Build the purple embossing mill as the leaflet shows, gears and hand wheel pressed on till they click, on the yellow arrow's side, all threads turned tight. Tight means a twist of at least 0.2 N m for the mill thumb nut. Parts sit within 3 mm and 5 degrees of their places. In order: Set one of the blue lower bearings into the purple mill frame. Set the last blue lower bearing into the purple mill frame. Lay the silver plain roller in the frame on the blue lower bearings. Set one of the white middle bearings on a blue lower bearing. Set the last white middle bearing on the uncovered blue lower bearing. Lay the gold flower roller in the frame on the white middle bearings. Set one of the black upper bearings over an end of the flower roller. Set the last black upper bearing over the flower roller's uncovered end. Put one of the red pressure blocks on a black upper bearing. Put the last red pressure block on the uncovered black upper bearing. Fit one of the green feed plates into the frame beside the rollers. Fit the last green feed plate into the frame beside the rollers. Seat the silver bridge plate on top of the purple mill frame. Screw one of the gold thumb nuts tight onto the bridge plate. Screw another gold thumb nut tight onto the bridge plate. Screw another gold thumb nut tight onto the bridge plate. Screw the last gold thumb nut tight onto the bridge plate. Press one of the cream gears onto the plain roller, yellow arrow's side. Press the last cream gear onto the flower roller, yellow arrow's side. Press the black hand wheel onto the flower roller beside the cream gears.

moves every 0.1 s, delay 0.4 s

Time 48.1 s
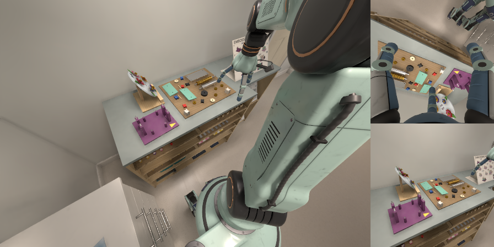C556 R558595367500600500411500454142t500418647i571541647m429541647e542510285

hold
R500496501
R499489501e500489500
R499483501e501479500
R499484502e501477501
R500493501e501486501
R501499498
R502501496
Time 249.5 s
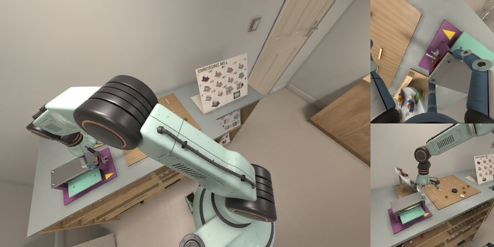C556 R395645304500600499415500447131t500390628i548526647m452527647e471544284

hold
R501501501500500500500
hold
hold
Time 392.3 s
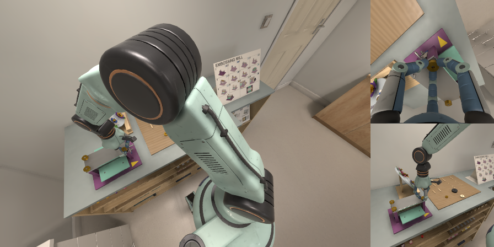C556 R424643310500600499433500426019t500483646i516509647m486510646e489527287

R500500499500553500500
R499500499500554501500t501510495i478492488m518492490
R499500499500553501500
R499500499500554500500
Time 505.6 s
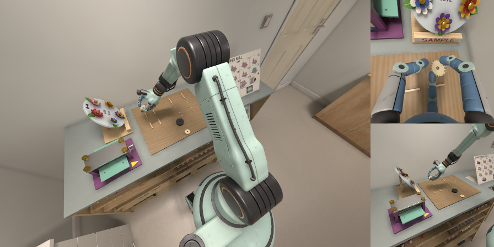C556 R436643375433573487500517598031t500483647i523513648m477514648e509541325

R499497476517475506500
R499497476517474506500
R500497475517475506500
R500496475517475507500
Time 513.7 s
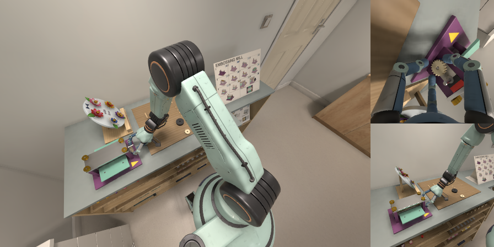C556 R429666321439570463442429461043t500483647i531516647m468518647e494543317

R515491509
R512475507
R504461502m500500499
R501454500
R503456500500500498500
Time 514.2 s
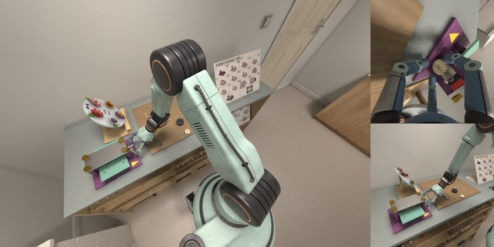C556 R431665323439570463442429461044t500483647i531518647m469518647e495543317

R516466505505500491500
R531480511512500483500
R541492515516499477500
R546502517518499474500
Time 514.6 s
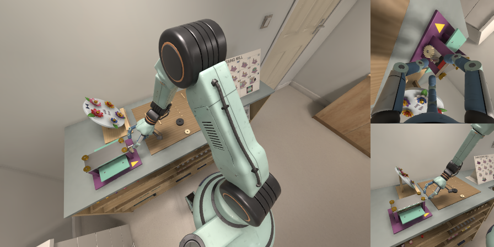C556 R434647324439570464442429461043t500483647i531518647m469518646e502532312

R547506518519500472500
R547506518519500472500
R548507518519499472500
R549508518520499471500
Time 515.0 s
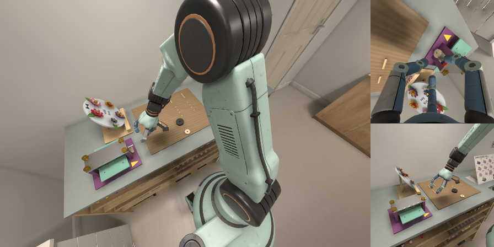C556 R446640328456586475429450451044t500483647i531518647m469518646e511521300

R547507518519499471500
R548508518519499471500
R548509518520500471500
R546509518519500472500
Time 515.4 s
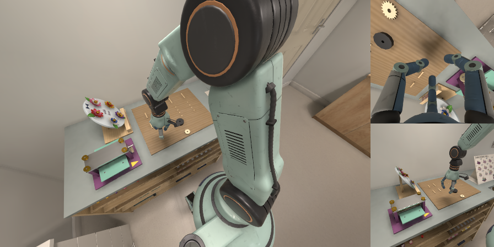C556 R471644338500600504418502443044t500483647i531518647m469518646e513517294

R538512515516499477500
R528517511512499482500
R516520505507500489500
R506520501
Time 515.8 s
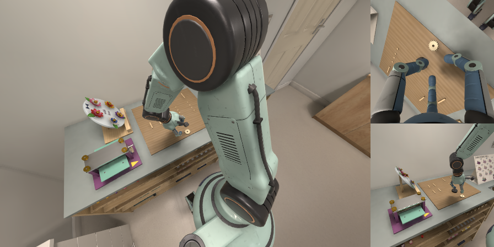C556 R493647346540586531430550450044t500483647i531518647m469518646e508519295

R501513499
R500505500
hold
hold
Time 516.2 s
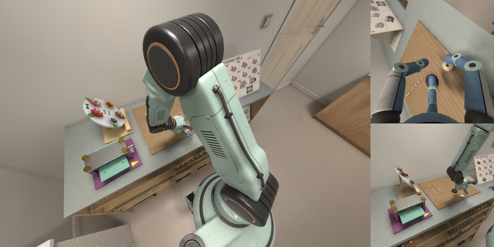C556 R504653350556571542443571458044t500483647i531518647m469518646e498528302

hold
R500509501500499500500
R500517502499499500500
R499519502499499500500
R499517501
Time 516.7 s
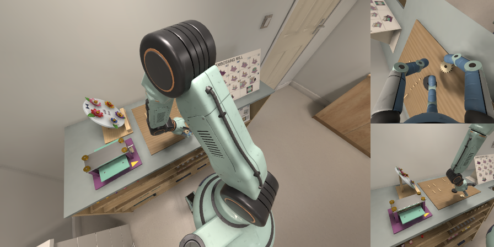C556 R504655350557571542443571458044t500483647i531518647m469518646e496531303

R500516500
R500514500
R500508500
hold
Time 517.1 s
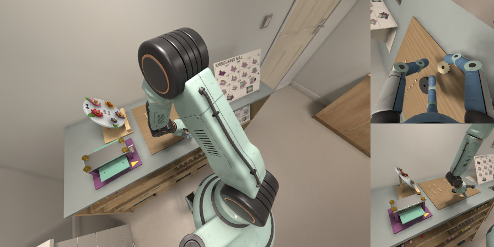C556 R504661351556571542444571457044t500483647i531518647m469518646e493535306

Rm500503502
Rm500505502
Ri492495500
Ri489494500m511497501
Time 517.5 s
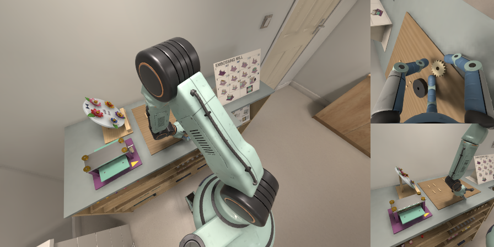C556 R504666351556571543444570457043t500483647i531518647m469516646e490539309

Ri489494500m510499502
Ri488494499
Ri486494498
Rm502502502
Rm502502502
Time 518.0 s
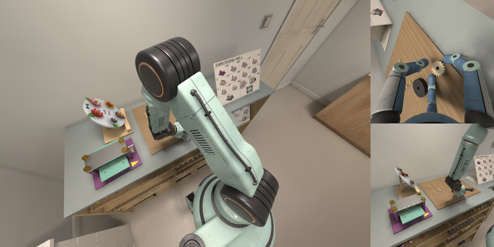C556 R504666351556571543443570457040t500483647i529516648m471515647e490539309

Ri489496497m502503502
hold
hold
R500495501
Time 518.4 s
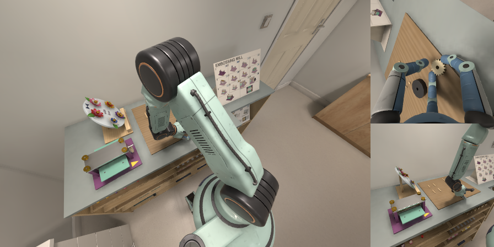C556 R504667351556571542443570457031t500483647i525514650m479512649e490539309

R500489501
R500483501i492498498m504500500
R500479500m509497498
R500480500m512495498
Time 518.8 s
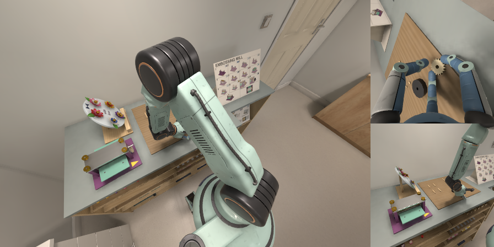C556 R504666351556571543443570457030t500483647i526514650m480512650e490539309

R500485500i493500499
R500492500m511495499
R500497500i491501499
Rm511495498
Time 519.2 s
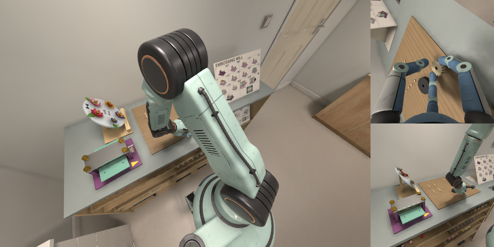C556 R504660351556571543443570457030t500483647i521511649m476516652e494533306

hold
hold
hold
hold
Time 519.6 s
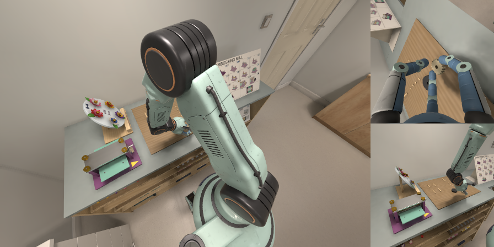C556 R504655351556571543444570457029t500483647i523511650m478513653e496530304

hold
R500507500
R500514500
R500518500
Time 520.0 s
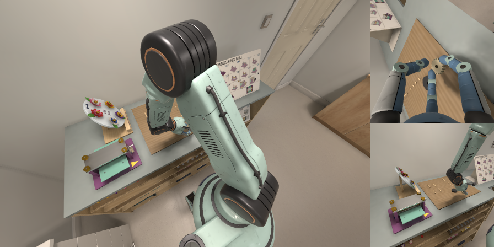C556 R504655351556571543444570457029t500483647i523512651m479511653e496531304

R500518500
R500516500
R500513500
R500508500
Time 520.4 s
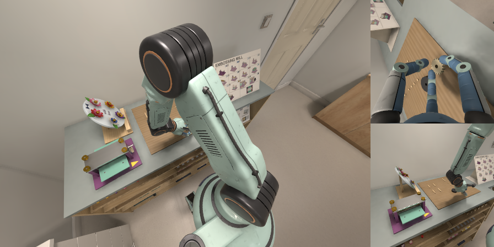C556 R504658351556571543444570457029t500483647i523512651m479511653e494533305

hold
hold
Ri507504500m492505500
Ri508505498m493506499
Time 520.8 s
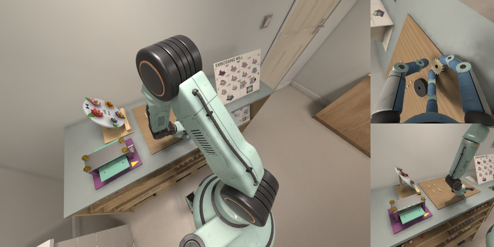C556 R504666351556571543444570457029t500483647i523512651m479511653e491538308

Rm493506499
Ri507506497m493507498
Ri503503500m494508498
Ri500500501m492510499
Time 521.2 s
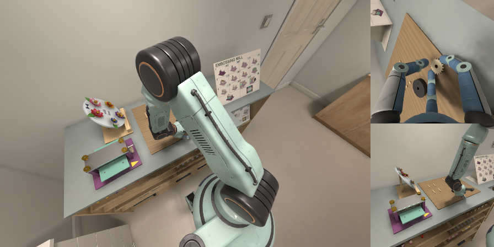C556 R504666351556571543444570457029t500483647i524512651m478510653e490538309

Ri498498502m490511501
Rm493509503
Rm500505503
Ri499499500m505502502
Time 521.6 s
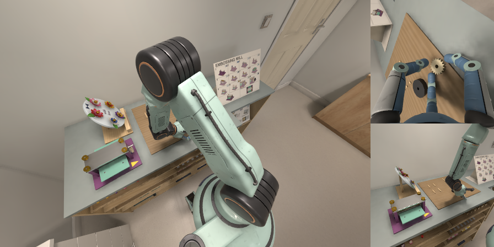C556 R504666351556571543444570457041t500483647i532518648m472514649e490538309

Rm508501502
Rm508501502
R501500500m506502502
R501490500m499505502
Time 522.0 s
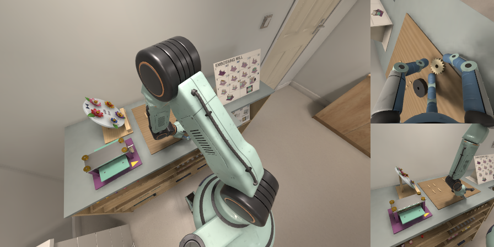C556 R504666351556571543443570457040t500483647i530516650m471515650e490538309

R501479500m493508501
R500475500i500501499m491504498
R500479500i501501498m491502498
R500488500m491502498
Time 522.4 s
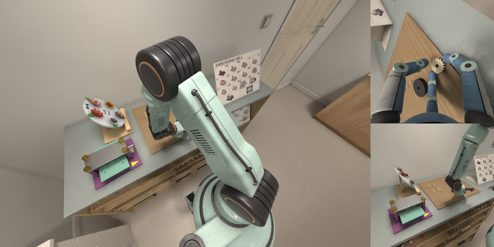C556 R504665351556571543444570457035t500483647i530516650m478514653e491538308

R500496500i501501498m495501497
Rm498500497
Ri501501499m501499497
Rm503499497
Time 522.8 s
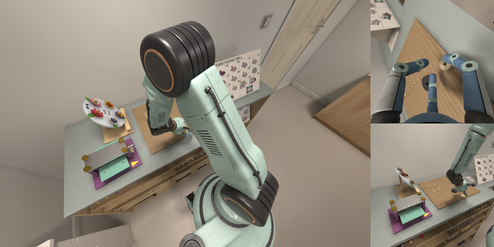C556 R504656351556571543443570457042t500483647i530516648m469519651e496531304

hold
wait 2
R503508501500501500500
R505517501
R503519502500501499500
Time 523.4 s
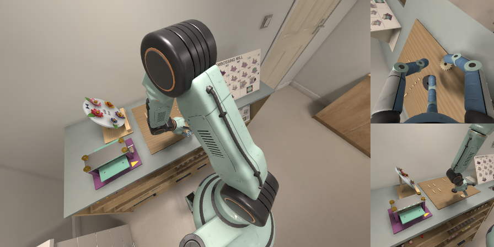C556 R504655351556571543444570457043t500483647i531518647m469518647e496531304

R502518501
R501516500
R500513500
R500508500
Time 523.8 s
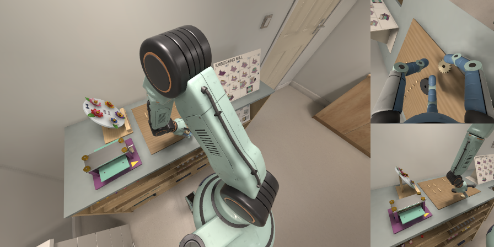C556 R505660351557571542443571457043t500483647i531518647m469518646e495533306

hold
Rm498503502
R501501500500500500500m498506503
Rm497508503
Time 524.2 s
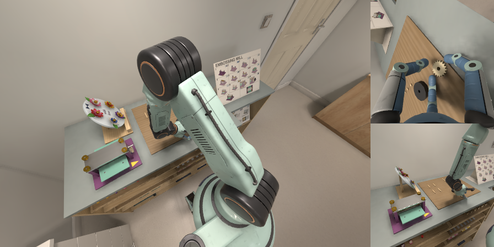C556 R506666351557570542443571458042t500483647i531518647m470517646e491539309

Rm496510503
R501501500i492496500m499507502
Ri489494500m511497501
Ri489494500m511499502
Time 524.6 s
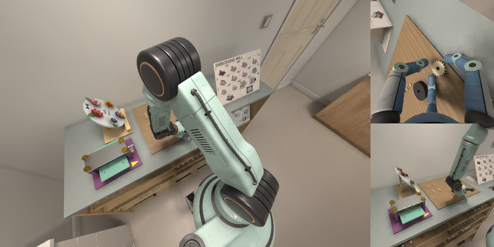C556 R506666351557571542443571458042t500483647i531518647m470515646e491539310

Ri492496500m512500501
Ri495497499m514499499
Ri491496498m516498497
Ri488496496
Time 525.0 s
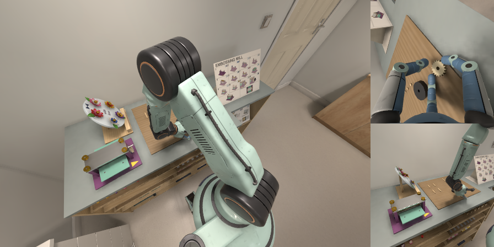C556 R506666351557571542443571458034t500483647i524514647m473514648e491539309

Ri483496495
Ri479498493
Ri477500491
Ri476502491
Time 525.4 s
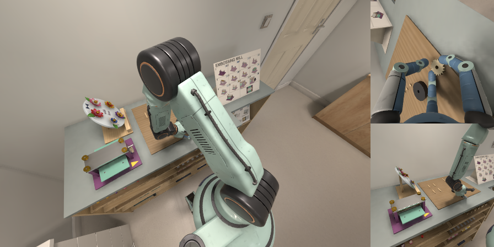C556 R506667351557571542443571458028t500483647i524510648m480511649e491539309

Ri476502491
Ri476501490
R500500501
R500495501
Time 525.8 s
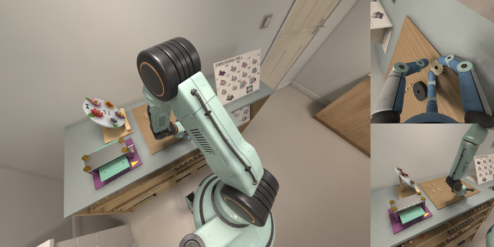C556 R506667351557570542443571458027t500483647i521510648m478511650e491539309

R500490500
R500483500
R500479500
R500480500
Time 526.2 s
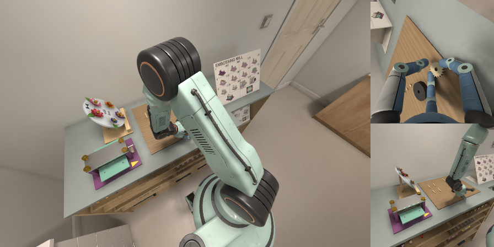C556 R506666351557571542443571458029t500483647i517515647m475511651e491539309

R500485500
R500492500
hold
hold
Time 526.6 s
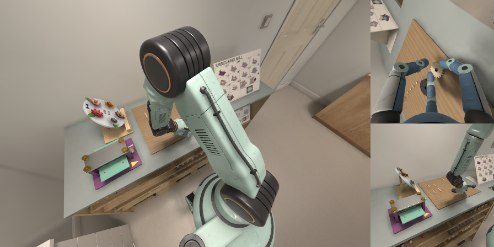C556 R506658351557571542443571458030t500483647i516516647m474511651e494534306

hold
R491495496497500505500
R480490492492501511500
R469487487487501518500
R459485484484501525500
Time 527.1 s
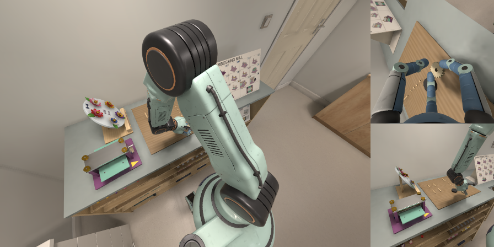C556 R506655351557571542443571458030t500483647i516516647m474511651e496531304

R453484483482501528500
R451484482480501529500
R450484482480501529500
R450484483480501529500
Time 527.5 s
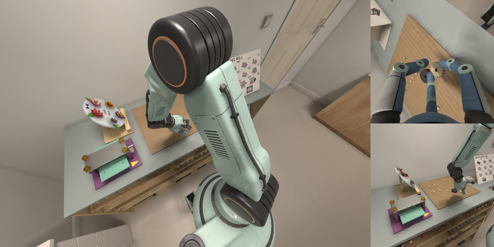C556 R497652348545583533433556452030t500483647i516516646m474511651e502525300

R449484483479501530500
R450485483480501530500
R451488482480501529500
R453494483480500528500
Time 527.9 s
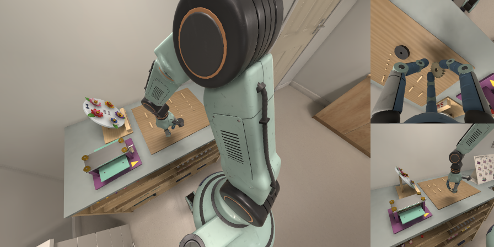C556 R475646339507599507418510444030t500483647i516516646m474511651e512518294

R461508487484500524500
R471523492488501518500
R483531495492501511500
R493533498
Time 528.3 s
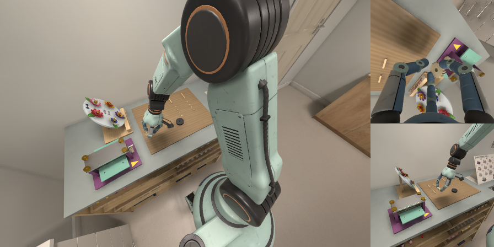C556 R452639330466592479423460450030t500483647i516517646m474511651e513519298

R499530499499500502500
R500523499
R500513499
hold
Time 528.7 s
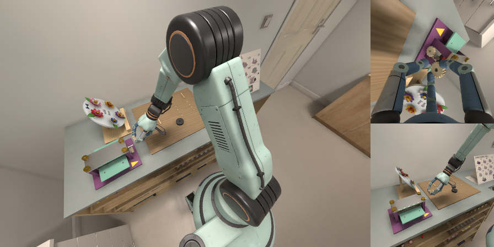C556 R439647326444575464437434460030t500483647i516517646m474511651e506529309

hold
hold
hold
R496501497500500501500
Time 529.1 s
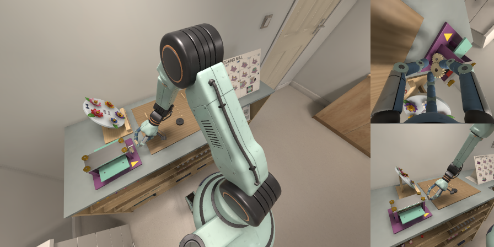C556 R438657325443573463438432461030t500483647i516517646m474511651e502535314

R493501494
R494501496
R498500499
hold
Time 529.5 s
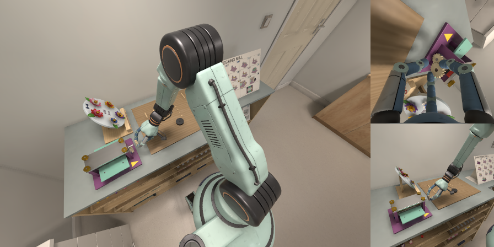C556 R438657325443573464438432461030t500483647i516517646m474511651e502535314

hold
hold
R499499499500500501500
R498499499
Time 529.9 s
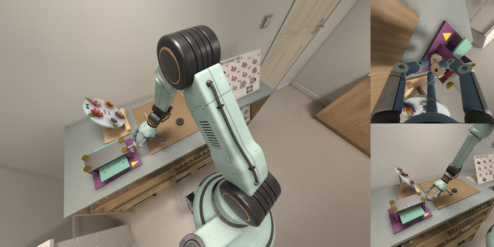C556 R436657324442573464439432461030t500483647i516517646m474511651e500535314

R498500499
R497500499
R496500498
R496500497
hold
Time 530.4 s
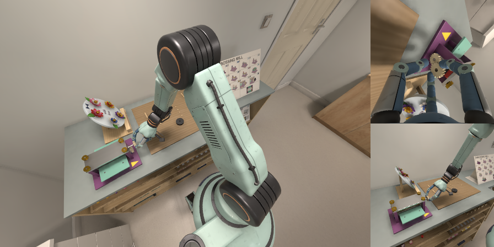C556 R436657324441572464439431461030t500483647i516517646m474511651e500535314

hold
hold
hold
hold
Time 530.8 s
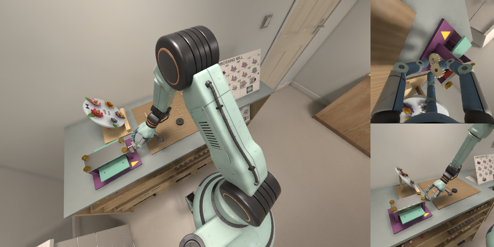C556 R434657323442572464439431461030t500483647i516516646m473511651e499535313

R495500497
R490500494
R490500494
R492500495
R494499496
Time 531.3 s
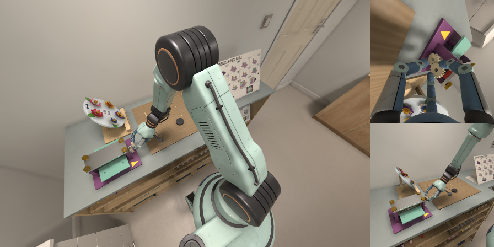C556 R434657323442572464439431461030t500483647i515516646m473511651e499535313

R495499497
R496500498
R498500499
R501500501
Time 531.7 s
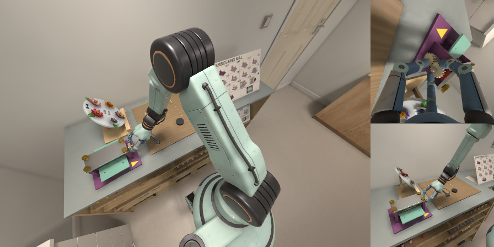C556 R430657320442573464439431461030t500483647i515516646m473511651e497536312

R504500503
R506500504
R506500504
R504500502
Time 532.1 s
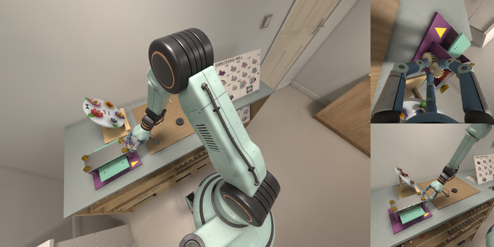C556 R429657320442573464439431461029t500483647i515515646m473510651e497536311

hold
hold
hold
hold
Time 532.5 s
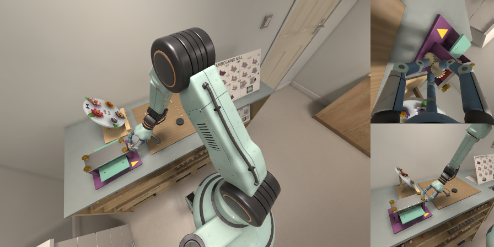C556 R431657321442572463439431461031t500483647i515518646m473512652e498536312

R499499500
R497499498
hold
R499499499
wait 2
Ri510506500m498501500
